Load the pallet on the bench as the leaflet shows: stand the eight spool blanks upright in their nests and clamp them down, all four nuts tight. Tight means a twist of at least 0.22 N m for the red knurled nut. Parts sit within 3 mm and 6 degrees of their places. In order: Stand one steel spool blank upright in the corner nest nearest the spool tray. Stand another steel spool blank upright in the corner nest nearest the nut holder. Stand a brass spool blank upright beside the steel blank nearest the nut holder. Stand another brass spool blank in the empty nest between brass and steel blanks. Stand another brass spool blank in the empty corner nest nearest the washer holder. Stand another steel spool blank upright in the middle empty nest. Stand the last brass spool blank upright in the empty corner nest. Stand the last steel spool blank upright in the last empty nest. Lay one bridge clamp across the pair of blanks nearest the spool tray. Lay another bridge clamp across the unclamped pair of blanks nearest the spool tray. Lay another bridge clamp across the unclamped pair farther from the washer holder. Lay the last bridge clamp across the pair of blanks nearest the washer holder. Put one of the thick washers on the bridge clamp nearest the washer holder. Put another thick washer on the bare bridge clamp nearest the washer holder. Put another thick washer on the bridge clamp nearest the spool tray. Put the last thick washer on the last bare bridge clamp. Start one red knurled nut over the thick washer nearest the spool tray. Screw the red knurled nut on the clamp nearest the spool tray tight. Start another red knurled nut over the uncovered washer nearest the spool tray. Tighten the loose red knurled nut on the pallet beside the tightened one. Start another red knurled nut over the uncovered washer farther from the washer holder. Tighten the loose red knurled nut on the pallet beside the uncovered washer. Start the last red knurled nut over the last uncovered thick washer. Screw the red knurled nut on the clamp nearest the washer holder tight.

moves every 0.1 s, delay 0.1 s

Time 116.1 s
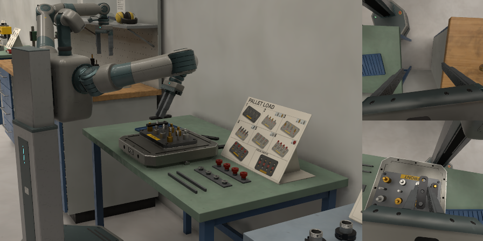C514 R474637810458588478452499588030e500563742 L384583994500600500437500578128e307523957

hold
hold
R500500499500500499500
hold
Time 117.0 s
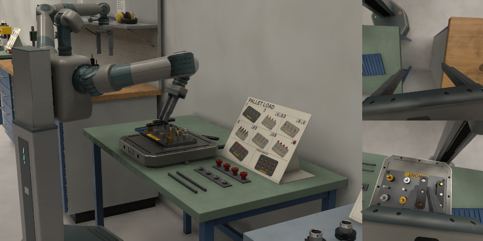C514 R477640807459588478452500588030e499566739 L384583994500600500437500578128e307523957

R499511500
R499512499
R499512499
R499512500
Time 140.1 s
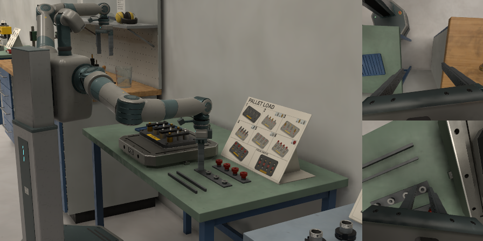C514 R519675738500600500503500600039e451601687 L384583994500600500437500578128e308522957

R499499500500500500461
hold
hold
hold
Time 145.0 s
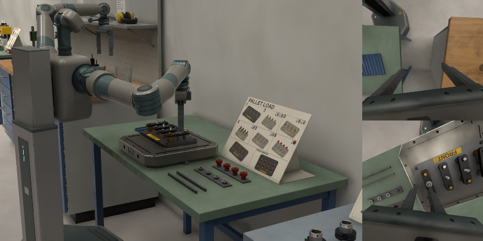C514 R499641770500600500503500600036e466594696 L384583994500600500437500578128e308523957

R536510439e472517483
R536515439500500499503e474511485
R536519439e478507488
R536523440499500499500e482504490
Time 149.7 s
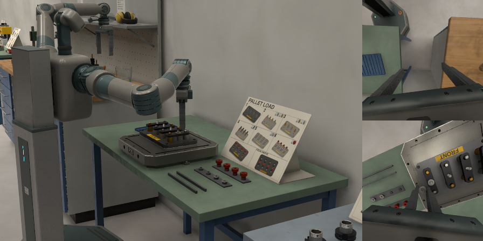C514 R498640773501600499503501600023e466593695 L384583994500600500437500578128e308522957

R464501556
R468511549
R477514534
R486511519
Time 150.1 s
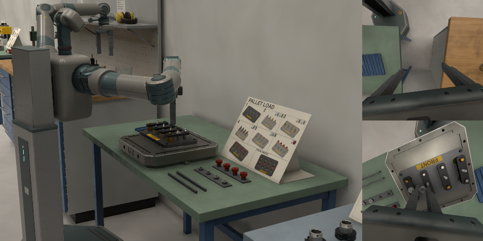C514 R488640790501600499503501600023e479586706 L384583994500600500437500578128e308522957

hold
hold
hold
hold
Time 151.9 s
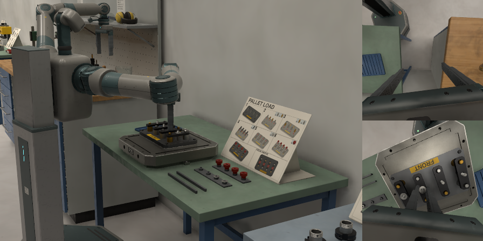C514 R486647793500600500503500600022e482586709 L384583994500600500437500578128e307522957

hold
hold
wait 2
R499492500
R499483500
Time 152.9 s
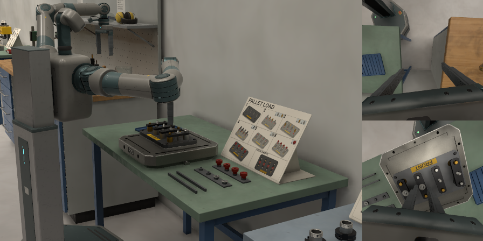C514 R486640794500600500503500600033e482584710 L384583994500600500437500578128e307522957

R499494499
hold
hold
hold
B497497495
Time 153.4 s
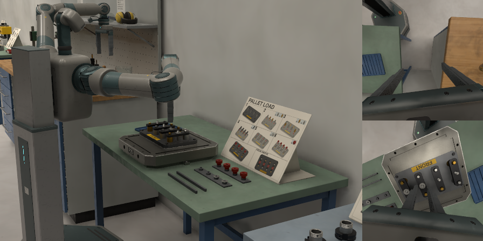C514 R486638794500600500503500600033e483584710 L384583994500600500437500578128e307522957

B490490481
B481480463
B474473451
B472472449
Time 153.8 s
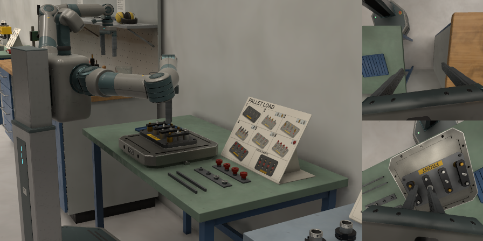C514 R484637781500600499509501600033e475584696 L394584988500600499442501581128e315522954

B476476456
B485485471
hold
hold
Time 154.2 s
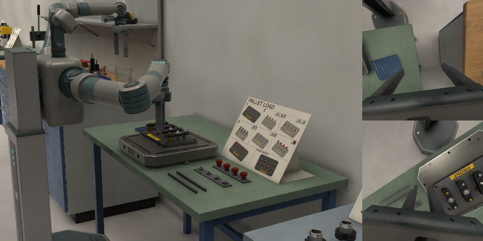C514 R476638747500600501522499598033e457584667 L413582962500600501453499588128e331522943

hold
hold
hold
hold
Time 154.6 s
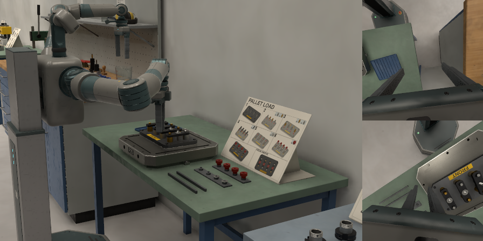C514 R476637750500600500522501598033e457584668 L414584966500600499453500588128e331522944

hold
hold
hold
hold
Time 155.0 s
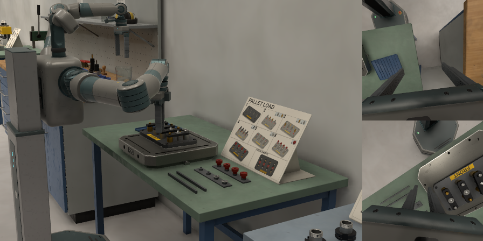C514 R476638749500600500522500598033e457584667 L414583965500600500453500588128e331522943

R499499499
hold
hold
R510502493500502500500
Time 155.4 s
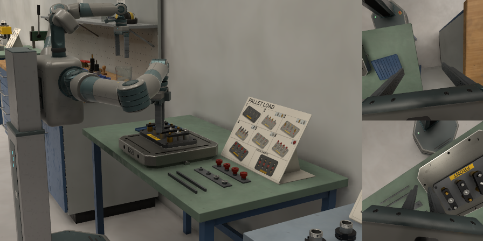C514 R476638749500600500522500598033e457584667 L413583965500600500453500588128e331522944

R522506486500504500500
R536510476500506500500
R546513470500507500503
R553515465500508499500
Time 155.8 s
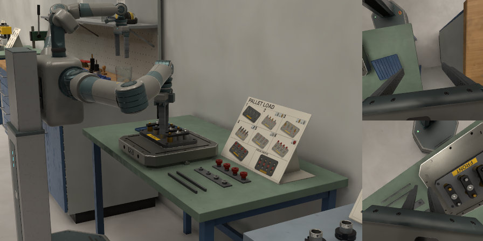C514 R482639745499600500525500597033e455585666 L413583965500600500453500588128e331522944

R557517463500509499500
R559519462500509499500
R559520462499509499503
R559521462499509499500
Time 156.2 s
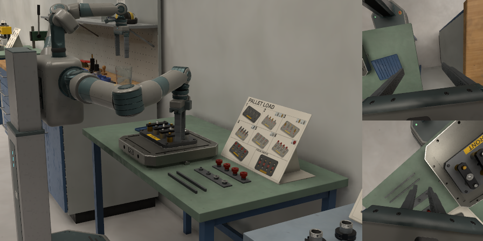C514 R499644734499600501534500594036e452587664 L413583965500600500453500588128e331522944

R558523462499510498500
R557525463499510498500
R556528464499510498500
R550536468500509499500
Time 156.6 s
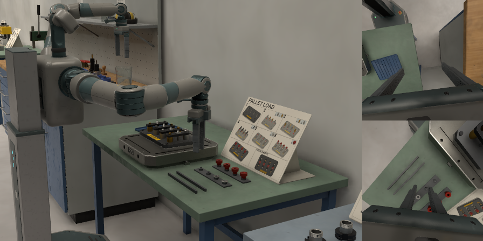C514 R518652722499600500544500590039e454587666 L414583965500600500453500588128e331522944

R542541473500508499500
R527535482e512501510 Le502500500
R514522490499503498500
hold
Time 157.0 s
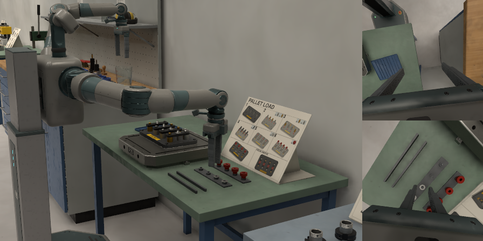C514 R532664712498600501552500586039e459588669 L414583965500600500453500588128e331522944

hold
hold
hold
R499507501
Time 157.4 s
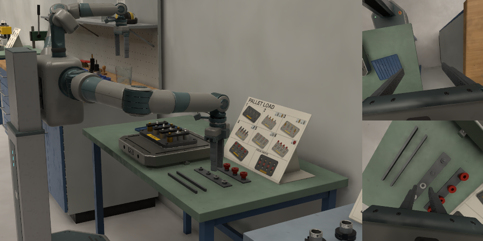C514 R533666711500600500552500585039e460588670 L413583965500600500453500588128e331522943

R499513501
R499517501
R499516501
R499515501
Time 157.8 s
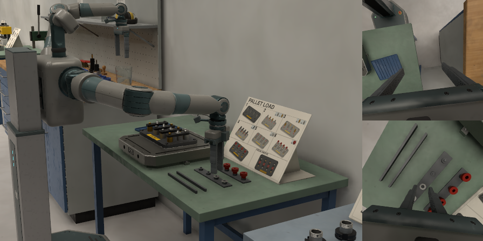C514 R534670712500600500553500585039e460589670 L414583965500600500453500588128e331522943

R499514501
R499509500
R499505500
hold
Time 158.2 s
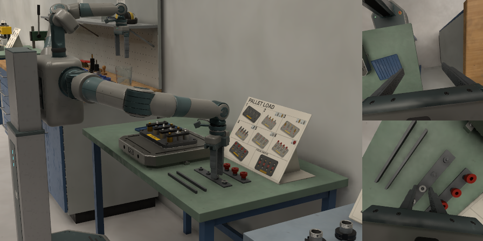C514 R534675712500600500553500585039e461589671 L414583965500600500453500588128e331522943

hold
hold
R499498500500500500461
hold
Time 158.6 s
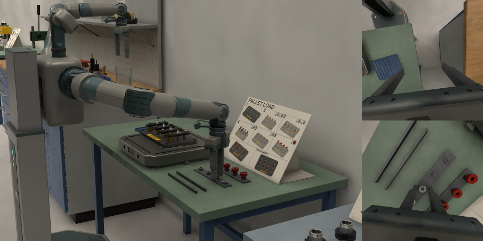C514 R534675712500600500553500585039e461590671 L414583965500600500453500588128e331522943

hold
hold
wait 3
R499486501
R497473504
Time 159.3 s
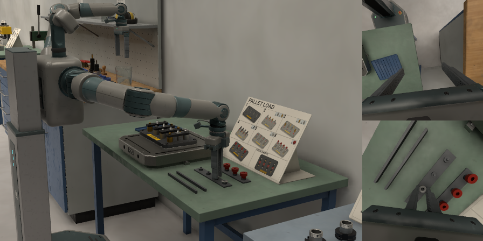C514 R534675712500600500553500585022e461590671 L414583965500600500453500588128e331522943

R491459513
R484452524
R477452536
R472456545
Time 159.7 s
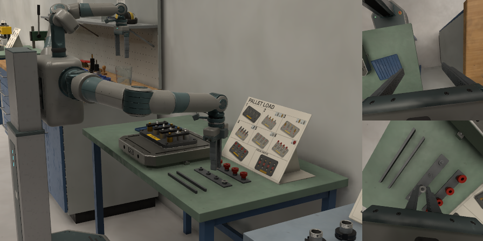C514 R532665715500600500552500585022e460588670 L414583965500600500453500588128e331522943

R468463551
R466467555e512489512
R464472557
R464475559
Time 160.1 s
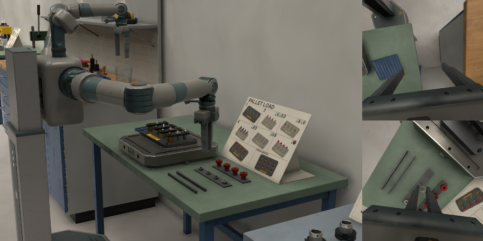C514 R523652731500600500553500585022e462586671 L414583965500600500453500588128e331522943

R463478559
R463480560
R462482561
R462483561e528485533
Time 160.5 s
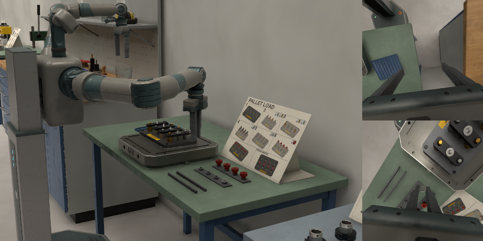C514 R512645750501600500553500585022e468582677 L414583965500600500453500588128e331522943

R462485561e529483537
R462486561e530482542
R461488561e530482546
R461489561e530483551
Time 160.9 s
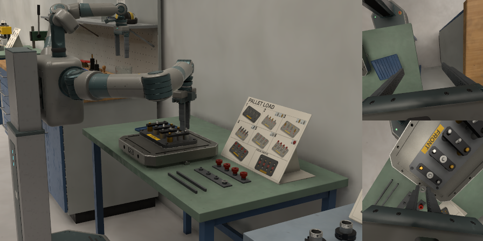C514 R501640770500600499553500585022e478577688 L414583965500600500453500588128e331522943

R461491561e529483556
R462492561e528484561
R462494562e526484564
R462495562e523485567
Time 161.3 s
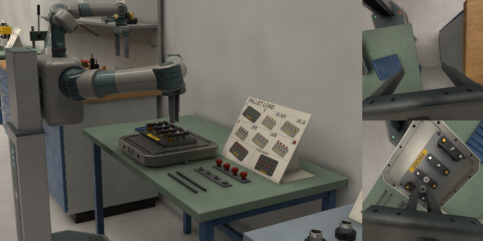C514 R489637790500600499553500585022e487571705 L413583965500600500453500588128e331522943

R461498562e520487570
R462501560e516489571
R464510556
R469519549
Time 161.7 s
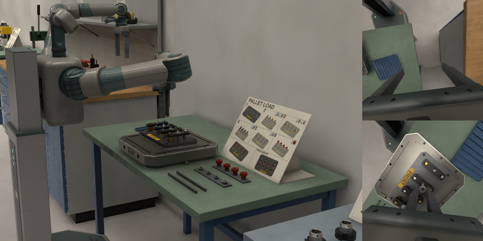C514 R478636810500600499553500585022e495566728 L413583965500600500453500588128e331522943

R478519534
R488513518
hold
hold
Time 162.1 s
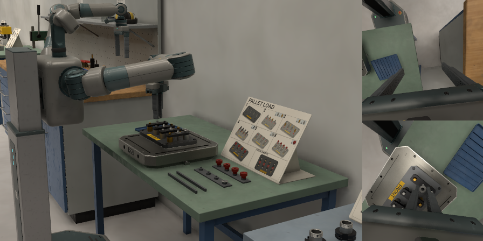C514 R470642824500600499553501585022e498568744 L413583966500600500453500588128e331522943

hold
hold
hold
hold
hold
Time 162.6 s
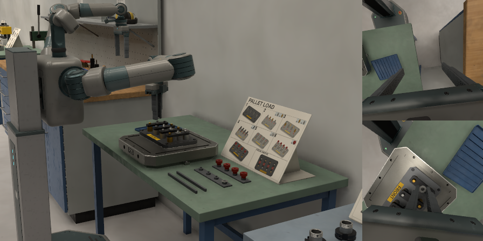C514 R470642824500600500552500585022e498568744 L413583965500600500453500588128e331522943

R500500498
hold
R500500498
R500499498
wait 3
R500500499
R500502499
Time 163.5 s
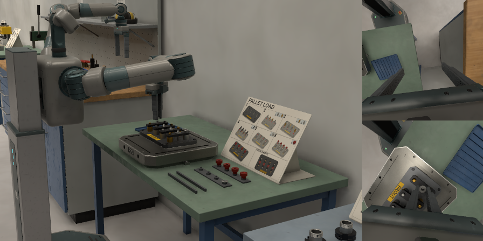C514 R470642824500600500552500585022e498568744 L413583965500600500453500588128e331522943

R500504498
R500506498
R500507498
R500508499
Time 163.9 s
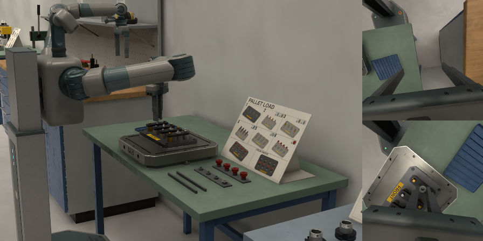C514 R470644824500600500553500585022e498569744 L413583965500600500453500588128e331522943

R500509499
R499509499
hold
R499503499
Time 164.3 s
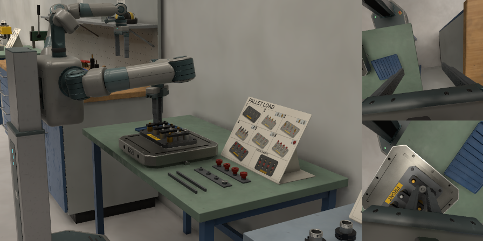C514 R470647824500600500553500585022e498571744 L413583965500600500453500588128e331522943

hold
hold
hold
R500499499500500500511
hold
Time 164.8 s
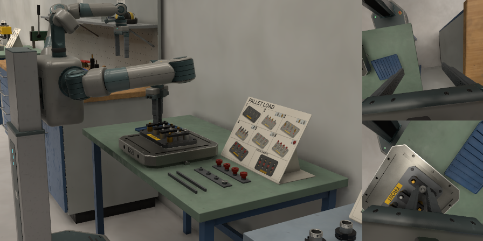C514 R470647824500600500553500585022e499571744 L413583965500600500453500588128e331522943

hold
hold
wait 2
R501489495
R505479489
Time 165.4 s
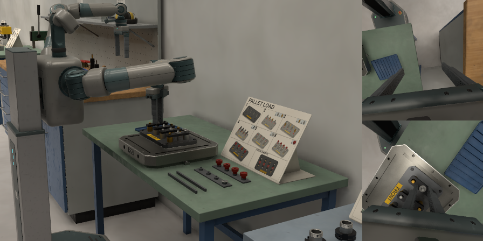C514 R470647824500600500553500585033e499571744 L413583965500600500453500588128e331522943

R514477474e494487468
R523481459
R530488446
R534492440
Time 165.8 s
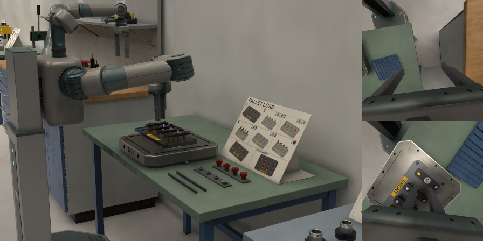C514 R475641815500600500553500585033e497568736 L413583965500600500453500588128e331522943

R535496437
R535498437e478511433
R535500437e475511435
R536501438500500499503
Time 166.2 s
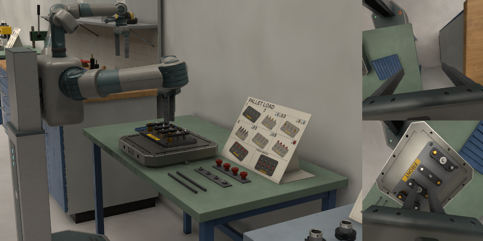C514 R486640795500600500552500585033e491571713 L413583965500600500453500588128e331522943

R536502438
R536503437
R535504437499500500500
R535505437
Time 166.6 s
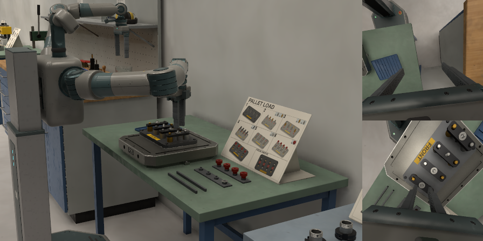C514 R498641775500600501552499585036e481576694 L413583965500600500453500588128e331522943

R535505437
R535506438499500499503e473511467
R535507438e474507471
R535508438
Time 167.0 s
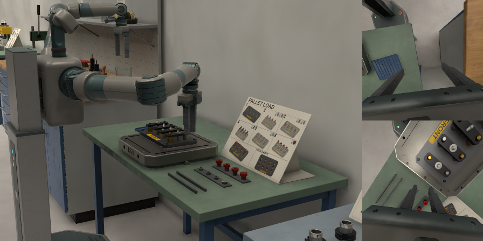C514 R509642755499600501552500585039e471581681 L414583965500600500453500588128e331522944

R535509438
R535510438
R535512438
R535513439
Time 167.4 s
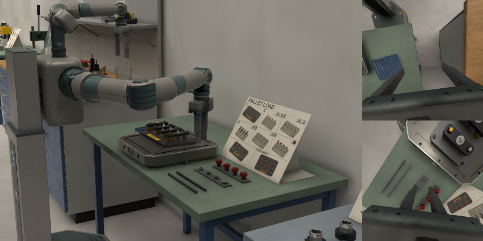C514 R520646735500600501552500585039e463584673 L414583965500600500453500588128e331522943

R534515440
R534517440
R534521441
R533526443
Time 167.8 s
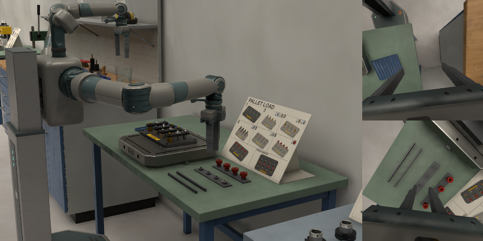C514 R531651715499600501552500585039e460586669 L414583965500600500453500588128e331522943

R528535451
R523542461
R514535476
R508522488
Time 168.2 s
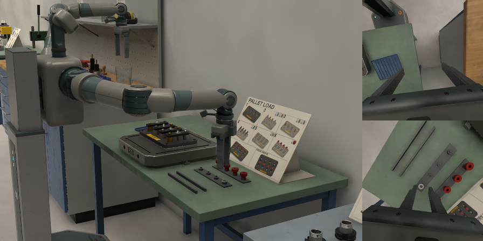C514 R539663700499600501552500585039e460588670 L414583965500600500453500588128e331522943

hold
hold
R499500501
hold
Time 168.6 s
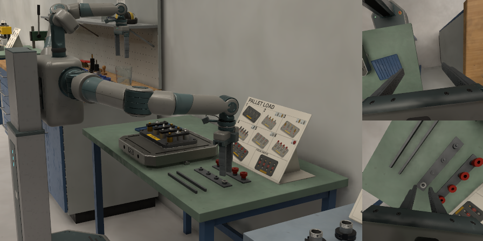C514 R541667698500600500552500585039e461589670 L414583965500600500453500588128e331522943

hold
R499499500
hold
hold
R498498501
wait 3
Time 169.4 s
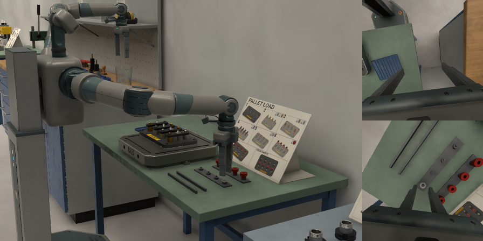C514 R541667698500600500552500585039e461589670 L414583965500600500453500588128e331522943

hold
R498506501
R497512502
R497516502
R498516502
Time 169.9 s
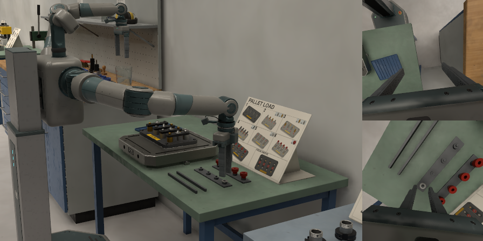C514 R540668698500600500552500585039e461589670 L414583965500600500453500588128e331522943

R499515502
R498514501e504499504 Le501500500
R499509501
R499504500
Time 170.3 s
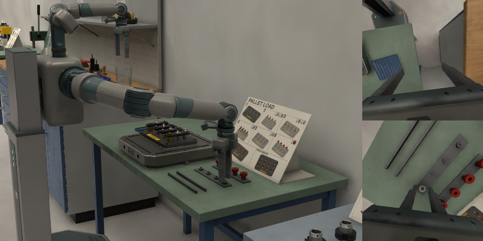C514 R540674699500600500552500585039e461590671 L414583965500600500453500588128e331522943

hold
hold
hold
R499498500500500500461
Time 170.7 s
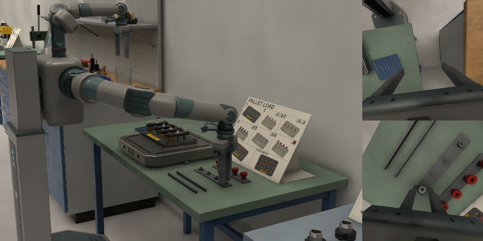C514 R540675699500600500552500585039e461589671 L414583965500600500453500588128e331522943

hold
hold
hold
hold
hold
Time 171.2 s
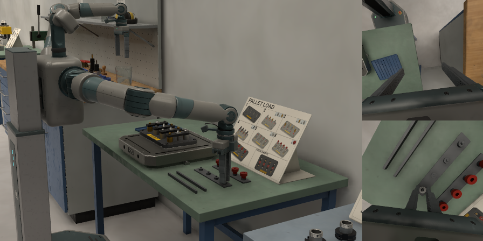C514 R540675699500600500552500585022e461589671 L414583965500600500453500588128e331522943

R498486502
R495472506
R488460519
R479456532
R472458545
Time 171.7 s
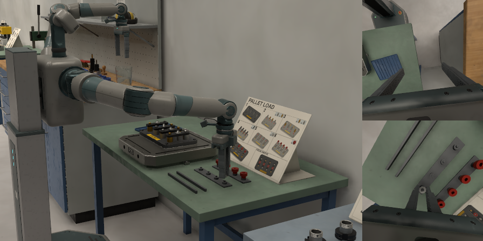C514 R539669701500600500552500585022e460588670 L414583965500600500453500588128e331522943

R467462552
R465467557
R463471560
R462474562
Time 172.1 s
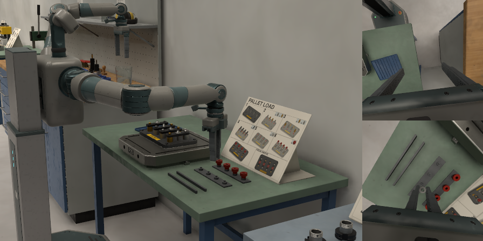C514 R530656716501600500552500585022e459587669 L414583965500600500453500588128e331522943

R461476563e515491514
R461479563e518488517
R460480563
R460482563
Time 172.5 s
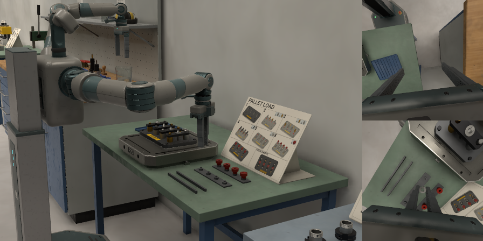C514 R519649736501600499552500585022e463585672 L414583965500600500453500588128e331522943

R460483564
R460484564
R460485564
R460486564e532483543
